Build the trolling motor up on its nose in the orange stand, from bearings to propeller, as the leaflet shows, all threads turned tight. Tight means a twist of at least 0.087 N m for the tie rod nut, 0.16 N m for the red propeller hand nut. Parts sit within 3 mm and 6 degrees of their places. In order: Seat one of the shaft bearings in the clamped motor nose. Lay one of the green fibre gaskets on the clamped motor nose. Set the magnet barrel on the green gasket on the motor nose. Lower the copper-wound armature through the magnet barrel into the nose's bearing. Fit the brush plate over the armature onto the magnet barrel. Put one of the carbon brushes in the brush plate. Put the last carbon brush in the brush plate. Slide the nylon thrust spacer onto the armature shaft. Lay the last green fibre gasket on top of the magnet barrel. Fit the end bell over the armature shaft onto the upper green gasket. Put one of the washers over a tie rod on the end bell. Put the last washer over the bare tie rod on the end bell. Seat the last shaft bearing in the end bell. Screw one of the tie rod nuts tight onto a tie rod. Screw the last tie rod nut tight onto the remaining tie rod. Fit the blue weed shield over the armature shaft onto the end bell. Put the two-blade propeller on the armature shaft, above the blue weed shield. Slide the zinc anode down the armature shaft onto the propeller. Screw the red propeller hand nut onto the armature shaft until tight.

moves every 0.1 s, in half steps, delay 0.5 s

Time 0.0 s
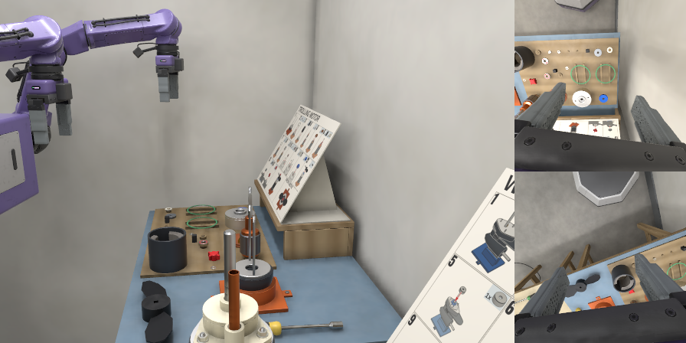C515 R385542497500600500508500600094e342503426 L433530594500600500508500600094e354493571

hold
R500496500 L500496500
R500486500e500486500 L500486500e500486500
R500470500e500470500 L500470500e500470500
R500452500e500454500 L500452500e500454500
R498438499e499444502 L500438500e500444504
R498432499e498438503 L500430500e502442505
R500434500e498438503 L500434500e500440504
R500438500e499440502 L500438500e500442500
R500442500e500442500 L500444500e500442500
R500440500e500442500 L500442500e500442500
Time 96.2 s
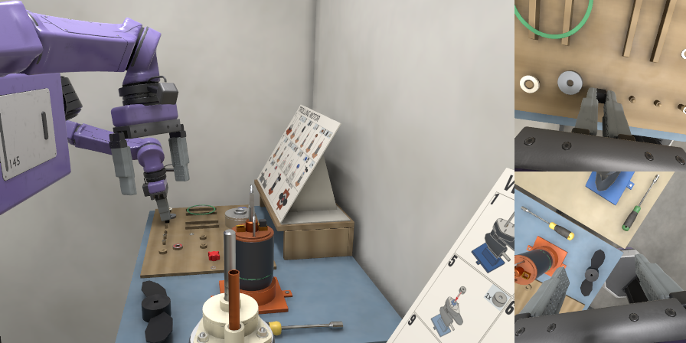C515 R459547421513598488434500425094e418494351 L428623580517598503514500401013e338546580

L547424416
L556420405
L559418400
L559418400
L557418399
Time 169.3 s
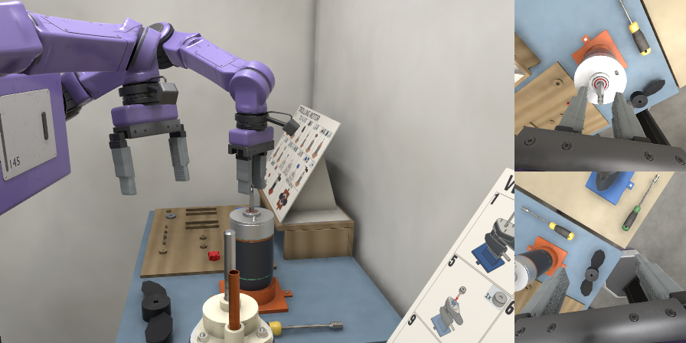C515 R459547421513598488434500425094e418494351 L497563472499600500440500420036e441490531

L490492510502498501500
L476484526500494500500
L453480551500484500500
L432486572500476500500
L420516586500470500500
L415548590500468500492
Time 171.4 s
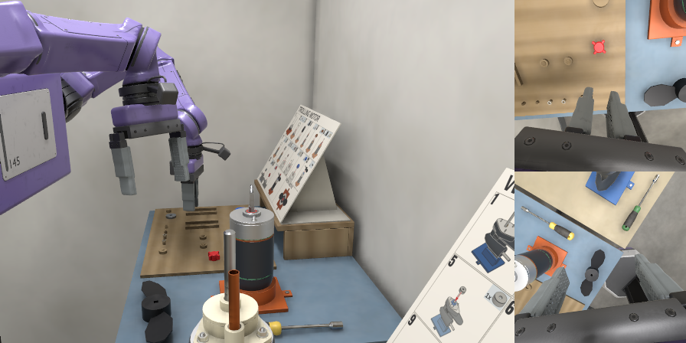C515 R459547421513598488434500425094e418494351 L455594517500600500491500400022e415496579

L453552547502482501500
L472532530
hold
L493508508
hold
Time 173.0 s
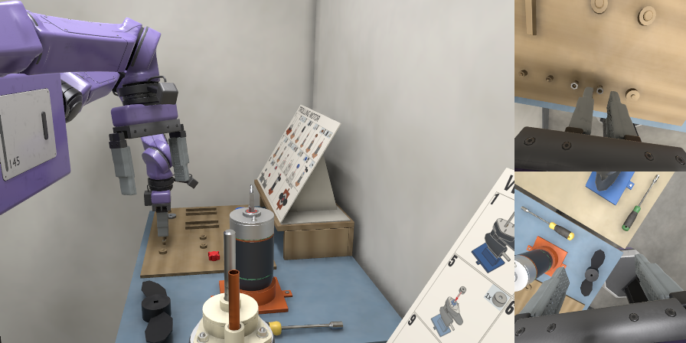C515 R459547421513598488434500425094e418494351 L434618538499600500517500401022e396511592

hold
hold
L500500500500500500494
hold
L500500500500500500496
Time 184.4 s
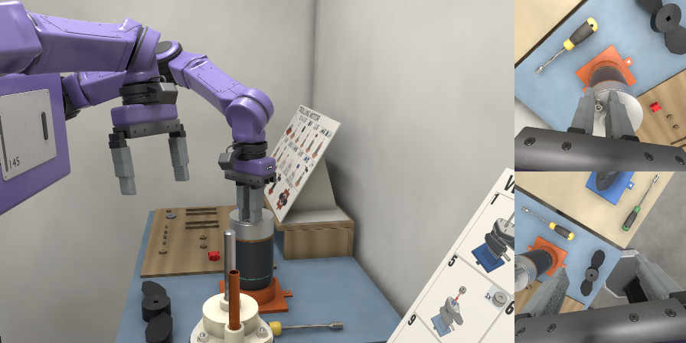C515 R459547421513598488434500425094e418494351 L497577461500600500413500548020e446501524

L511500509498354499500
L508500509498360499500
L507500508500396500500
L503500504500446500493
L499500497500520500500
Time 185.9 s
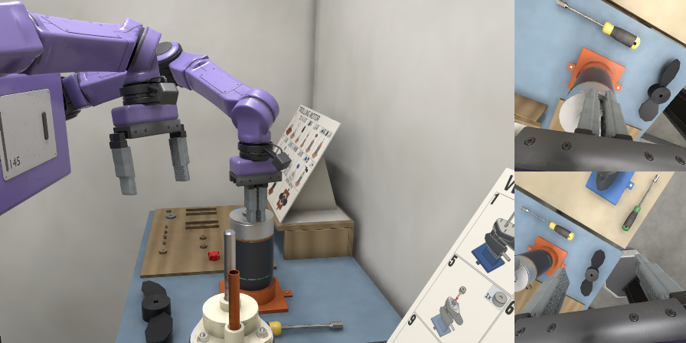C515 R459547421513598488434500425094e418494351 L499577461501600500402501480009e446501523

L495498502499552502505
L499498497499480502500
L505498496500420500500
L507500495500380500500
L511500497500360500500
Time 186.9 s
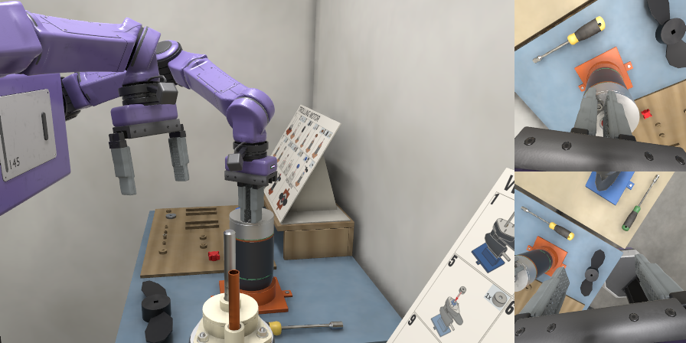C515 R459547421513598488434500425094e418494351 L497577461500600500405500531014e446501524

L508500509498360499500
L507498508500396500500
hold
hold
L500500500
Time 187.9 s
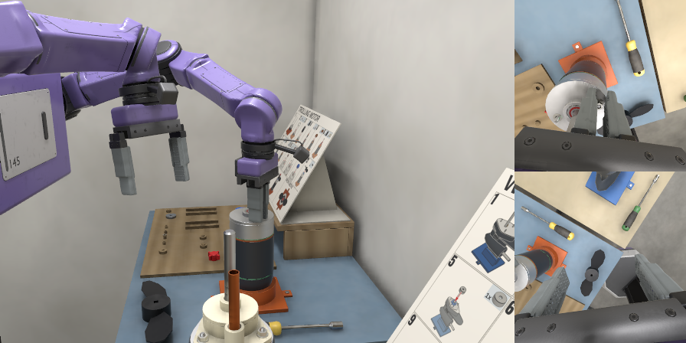C515 R459547421513598488434500425094e418494351 L501577462500600500457500409014e446501523

L489500491500640500500
L488500493500644500500
L486500497500646500500
L485500498500648500500
L486500501502648501500
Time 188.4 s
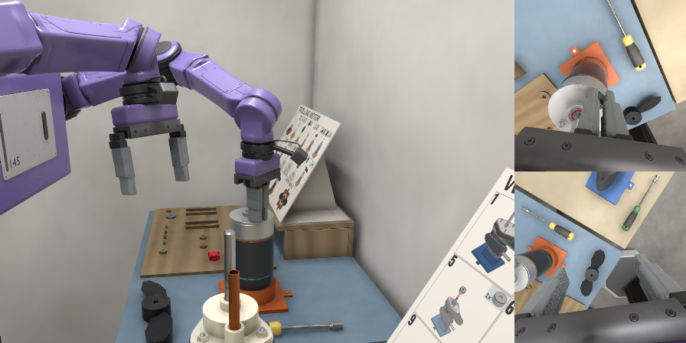C515 R459547421513598488434500425094e418494351 L500577462500600500429500429010e446501523

L486500504502648501500
L488500505502640501500
L491500504501602503500
L495500502499552502505
L498500499499480502500e498494495
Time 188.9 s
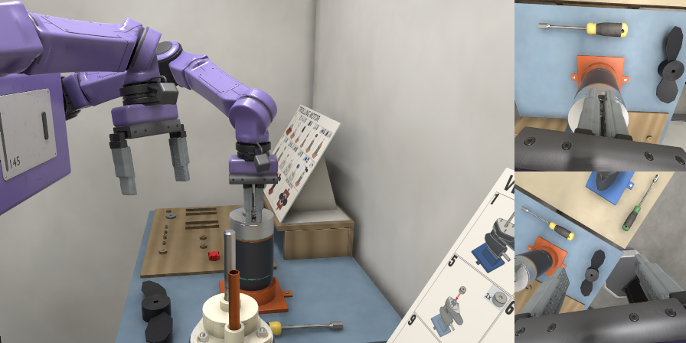C515 R459547421513598488434500425094e418494351 L498577461501600500401501510010e446501524

L505500496500420500500
L509498496500378500500
L512498495500360500500
L513500498500356500500
L513500501500354500500
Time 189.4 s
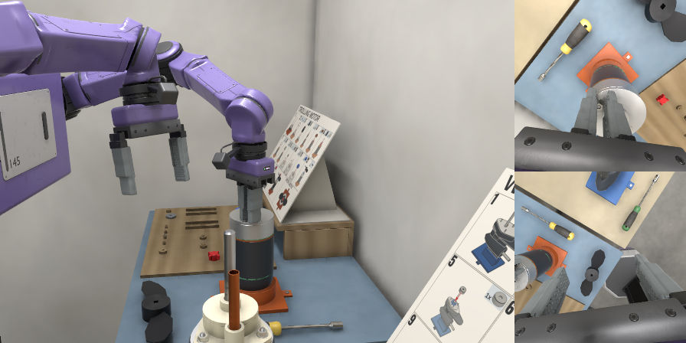C515 R459547421513598488434500425094e418494351 L496578462500600500430500572015e446501526

L512500502500354500500
L511500504498352499500
L509500508498352499500
L508500509500360500500
L507500508500398500500
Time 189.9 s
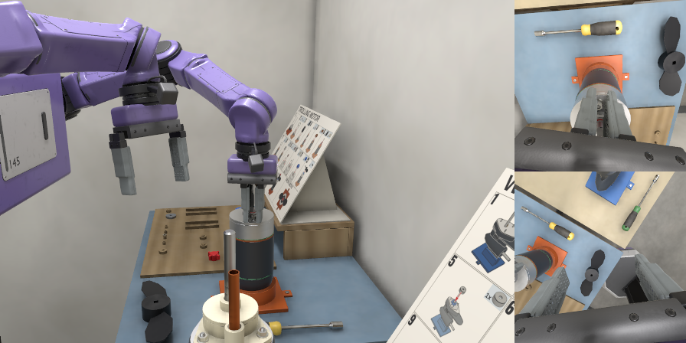C515 R459547421513598488434500425094e418494351 L498577461500600500400500502015e446501523

L503500504500448500493
L499500497501520498500
L494498494501580498500
L491498492500620500500
L489498491500638500500
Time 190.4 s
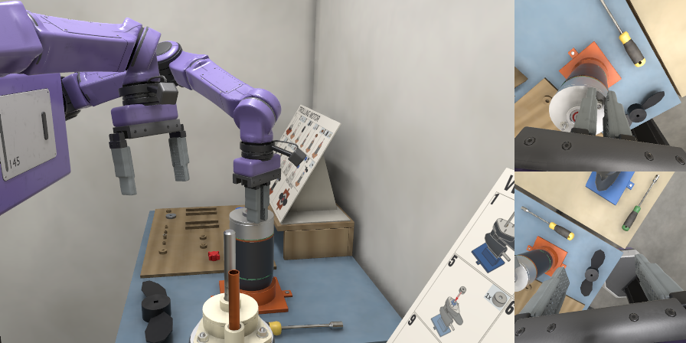C515 R459547421513598488434500425094e418494351 L500577462500600500448500414015e446502523

L488498493500644500500e499496502
L487498495500646500500e498492499
L485498498502648501500e498494503
L486498501502648501500e498496508
L486498504502648501500e499498511
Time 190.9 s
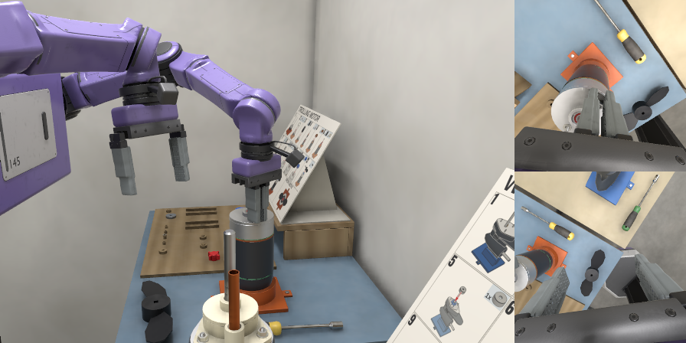C515 R460547421513598488434500425094e418494351 L500578461501600500417501444010e446502523

L488498505501640503500e499498511
L491498504499602502500
L494498503500552500505
L498498499500480500500
L503498495500420500500
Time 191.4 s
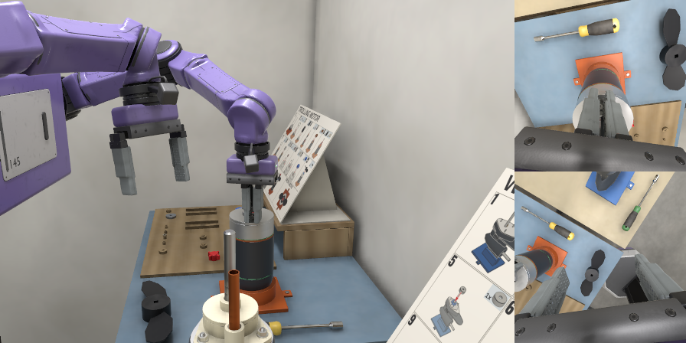C515 R460547421513598488434500425094e418494351 L498578461501600500404501530010e446501524

L510500494500380500500
L512502495500362500500
L513502498500356500500
L513500501500352500500
L511500504498352499500
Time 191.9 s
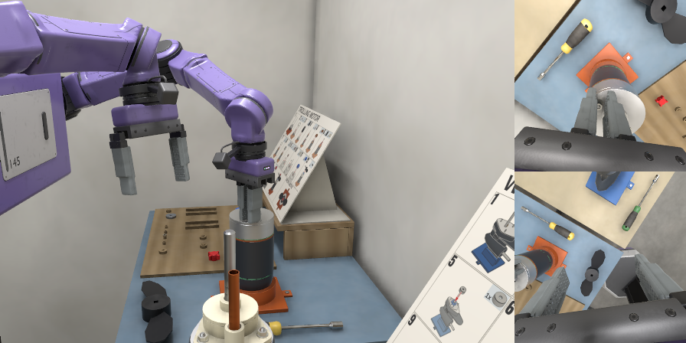C515 R459547421513598488434500425094e418494351 L496577462501600500422501563015e446500525

L510500506498352499500
L509500508498354499500e499496497
L509500508500360500500e497496496
L506498506500398500500e497494496
L503498504500446500493
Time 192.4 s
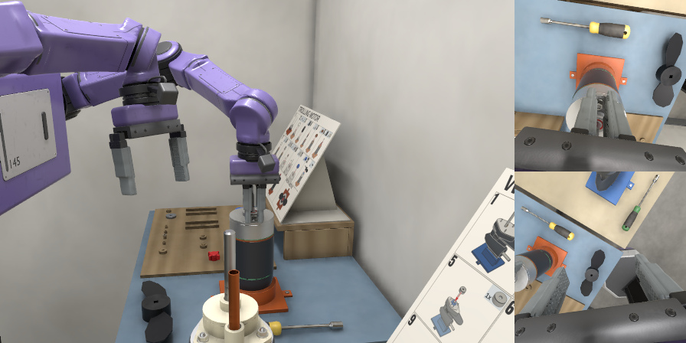C515 R459547421513598488434500425094e418494351 L499577461500600500402500482015e446501523

L498498499500520500500
L494500494500580500500
L491500492500620500500
L489500491500638500500
L488500493500644500500
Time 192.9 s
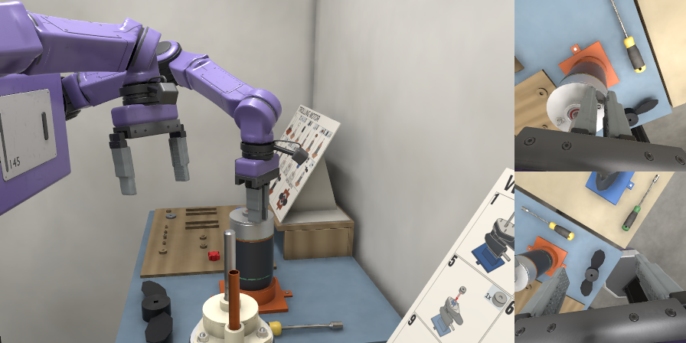C515 R459547421513598488434500425094e418494351 L501577462500600500454500411010e446501523

L487500495500648500500
L485500498500648500500
L486500501502648501500
L486500504502646501500
L488498505502640501500
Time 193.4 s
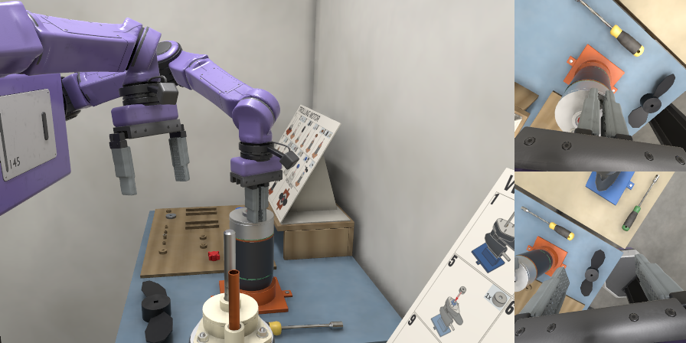C515 R459547421513598488434500425094e418494351 L500577461500600500412500452009e446501523

L491498504499602502500
L494498503499560502500
hold
hold
hold
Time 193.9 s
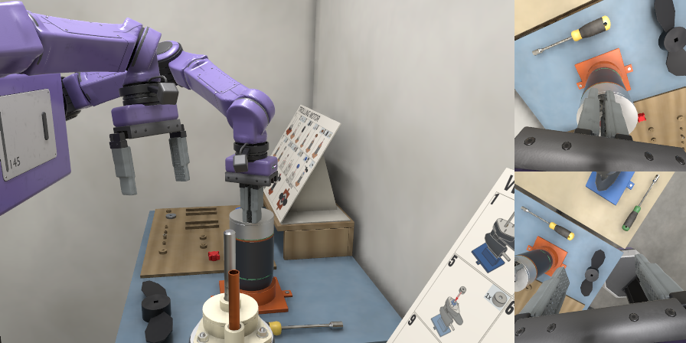C515 R459547421513598488434500425094e418494351 L497578461501600500412501548009e446501525

hold
L502498497500456500505
L503498495500410500500e500496488
L508498493500372500500
L512500495500358500500
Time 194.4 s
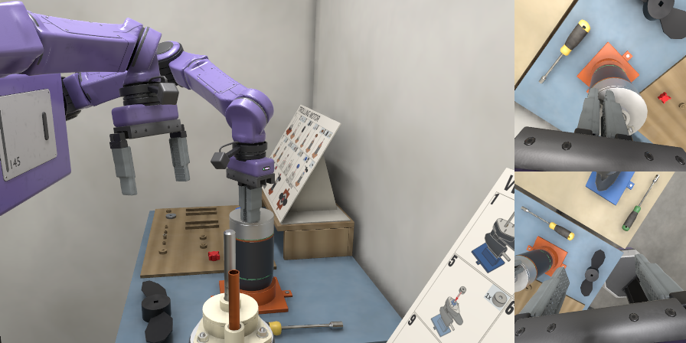C515 R460547421513598488434500425094e418494351 L497578462500600500435500576009e446501526

L513500498500354500500
L513500501500354500500
L511500504500354500500
L511500504498354499500
L509500508498352499500e499494497
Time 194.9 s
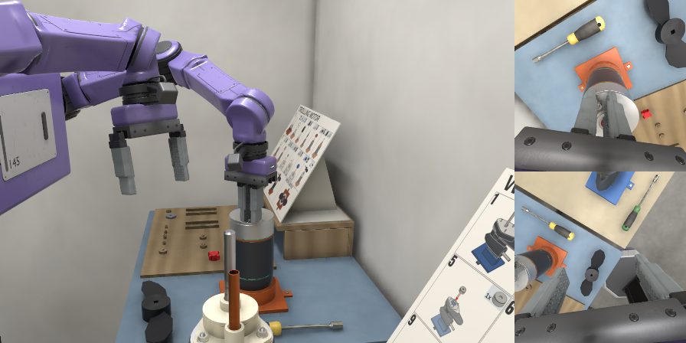C515 R459547421513598488434500425094e418494351 L497577461500600500408500540014e446501525

L509500508498360499500
L507500508500396500500
L503500504500448500493
L498500499501520498500
L497500494501580498500
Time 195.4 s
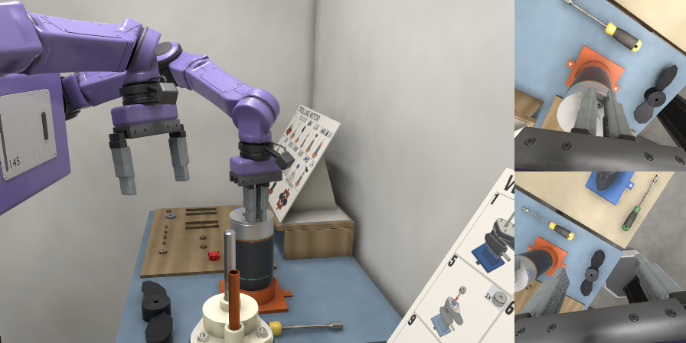C515 R459547421513598488434500425094e418494351 L500577461500600500416500445014e446502523

L493500492500620500500
L491500492502638501500
L488500493502646501500
L487500495500648500500
L485498498500648500500
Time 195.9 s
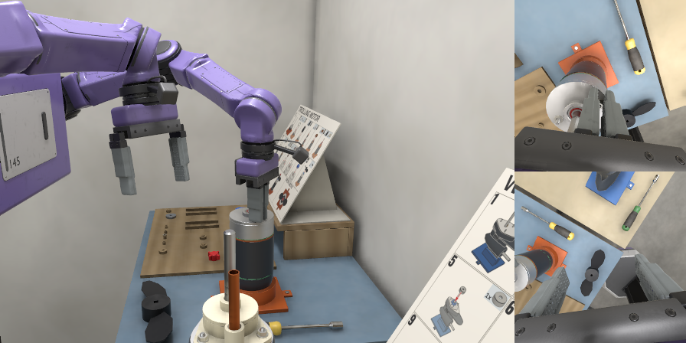C515 R459547421513598488434500425094e418494351 L500577462500600500448500414010e446501523

L486498501499646502500
L486498504501646503500
L488498505501640503500
L491498504500604500500
L495498502500552500505
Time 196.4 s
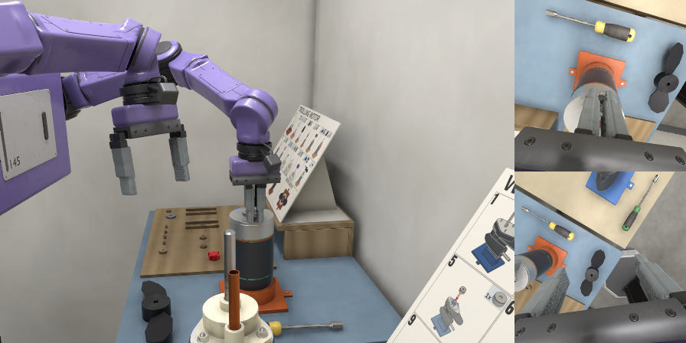C515 R459547421513598488434500425094e418494351 L498578461501600500400501500010e446501524

L499498497500480500500
L503498495500420500500
L507500495500380500500e499498486
L511502497500360500500e500498484
L513500498500354500500
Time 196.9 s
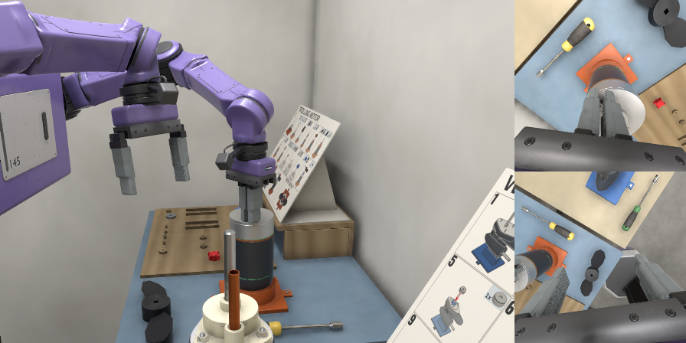C515 R459547421513598488434500425094e418494351 L497578462501600500430500571010e446501526

L513500501498352499500
L512500502498354499500
L512500507498354499500
L511500509500354500500
L508500509500360500500
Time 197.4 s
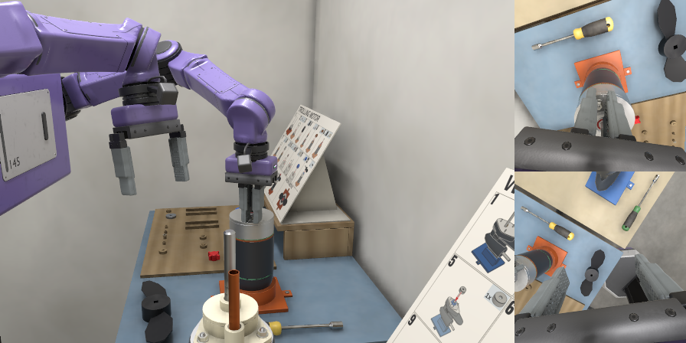C515 R459547421513598488434500425094e418494351 L498577461500600500402500522015e446501524

L506500506500396500500
L503500504500446500493
L498500499500520500500
L494500494500580500500
L491500492500622500500
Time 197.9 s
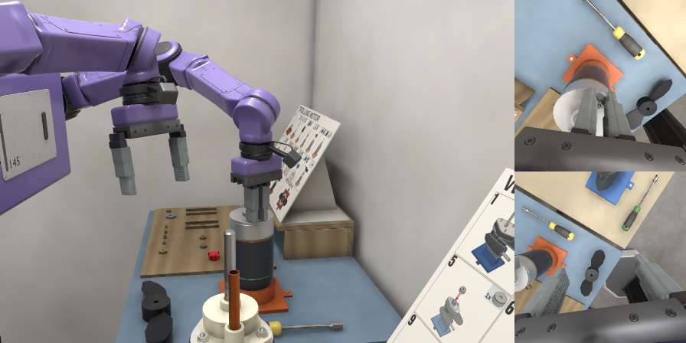C515 R459547421513598488434500425094e418494351 L500577462500600500429500430015e446501523

L489500491500638500500
L488500493500644500500e497494501
L487500495500646500500
L485500498500648500500
L486500501502648501500
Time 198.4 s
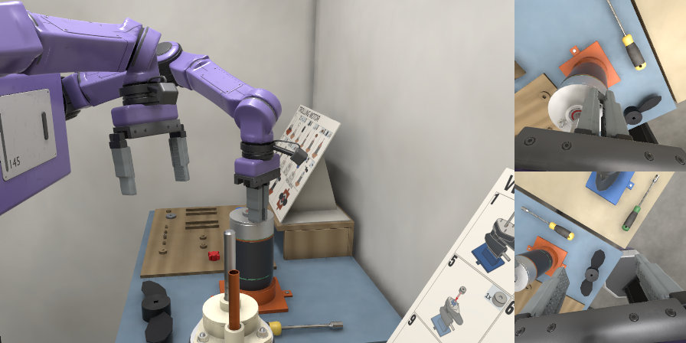C515 R459547421513598488434500425094e418494351 L500577462500600500429500429010e446502523

L486498504502648501500
L488498505501640503500
L491498504501602503500
L495498502499552502505
L499498497500480500500
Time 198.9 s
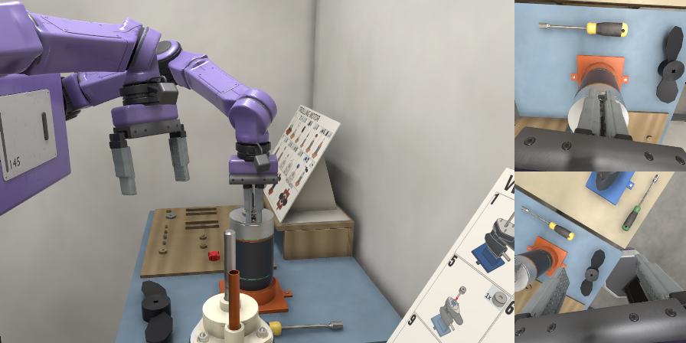C515 R459547421513598488434500425094e418494351 L498578461501600500402501520010e446501524

L503498495500420500500
L507500495500380500500
L511500497500360500500
L513500498498354499500
L513500501498354499500e500496488
